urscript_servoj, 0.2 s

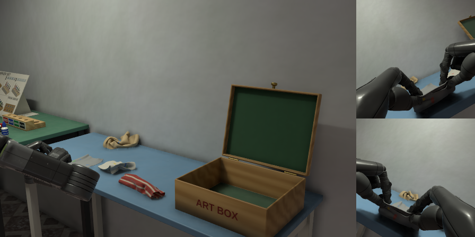R joints 66 46 -98 133 -38 -68 110, 458 -42 53, 63 43 -64, 68 7 73, 0, tips 15 39 126, 27 48 125, 7 52 127, -10 43 56, -22 42 51. L joints 58 47 -90 133 -39 -64 105, 459 42 53, 64 -44 -64, -68 7 -73, 0, tips 14 -38 126, 22 -50 125, 9 -51 127, -10 -43 56, -22 -42 51. Torso joints 174. Base. Camera -372 -1360 615, 75 62 -25, 64 -77 -1
servoj([1.1432, 0.8103, -1.7056, 2.3252, -0.6664, -1.1786, 1.9158]) # right
rq_move(255) # right
set_thumb([0.015, 0.039, 0.126]) # right
set_index([0.027, 0.048, 0.125]) # right
set_middle([0.007, 0.052, 0.127]) # right
set_ring([-0.010, 0.043, 0.056]) # right
set_little([-0.022, 0.042, 0.051]) # right
servoj([1.0109, 0.8158, -1.5633, 2.3208, -0.6727, -1.1172, 1.8385]) # left
rq_move(255) # left
set_thumb([0.014, -0.038, 0.126]) # left
set_index([0.022, -0.050, 0.125]) # left
set_middle([0.009, -0.051, 0.127]) # left
set_ring([-0.010, -0.043, 0.056]) # left
set_little([-0.022, -0.042, 0.051]) # left
set_torso([0.174])
set_base([0.000, 0.000, 0.0000])

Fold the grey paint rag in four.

servoj([1.2262, 0.8191, -1.6744, 2.3536, -0.4440, -1.1652, 1.8809]) # right
set_thumb([0.018, 0.065, 0.115]) # right
set_index([0.021, 0.037, 0.121]) # right
set_middle([0.006, 0.039, 0.120]) # right
set_ring([-0.011, 0.042, 0.057]) # right
set_little([-0.021, 0.042, 0.051]) # right
servoj([1.0849, 0.8197, -1.5260, 2.3485, -0.4464, -1.1202, 1.7911]) # left
set_thumb([0.018, -0.067, 0.115]) # left
set_index([0.020, -0.040, 0.120]) # left
set_middle([0.004, -0.038, 0.119]) # left
set_base([0.000, 0.000, 0.0001])
